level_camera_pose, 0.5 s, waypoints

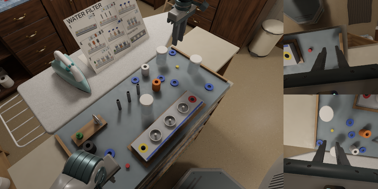R 151 560 674, 1 100 0, -72 0 -70, 32. L -141 669 76, 0 100 0, -72 0 -70, 32. Base. Camera 738, -3 83 55, 100 3 0
R538640419501600500428500430032 L465667269500600500428500430032 B500500500

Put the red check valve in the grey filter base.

L479667284500600500428500430032
